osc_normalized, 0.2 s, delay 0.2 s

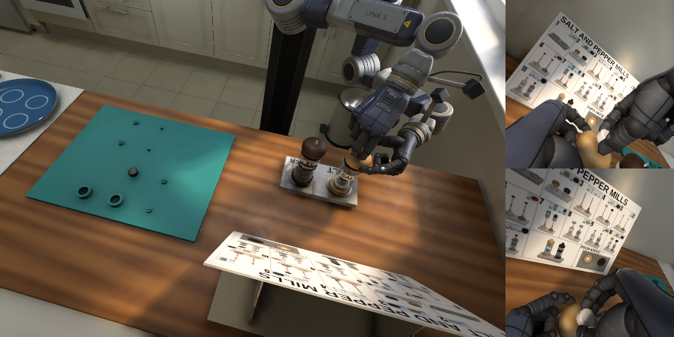R 506 232 1033, 1 1 -100, 86 -51 0, 18, tips 14 30 124, 23 63 125, 6 62 125, -10 43 56, -22 42 51. L 504 238 1003, 25 -95 -21, -97 -25 0, 33, tips 14 -14 124, 14 -80 125, 6 -45 63, -10 -43 56, -22 -42 51. Base. Camera 928 48 1463, -57 -8 -82, -24 97 7

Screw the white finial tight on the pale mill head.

[0.000, 0.000, 0.000, 0.000, 0.000, 0.000, 0.58, -0.010, -0.045, 0.009, 0.000, 0.021, 0.002, 0.001, 0.028, 0.008, 0.000, 0.000, 0.000, 0.000, 0.000, 0.000, 0.000, 0.000, 0.000, 0.000, 0.000, 0.000, 0.61, 0.000, 0.000, 0.000, 0.000, 0.000, 0.000, 0.000, 0.000, 0.000, 0.000, 0.000, 0.000, 0.000, 0.000, 0.000, 0.000, 0.000, 0.000]
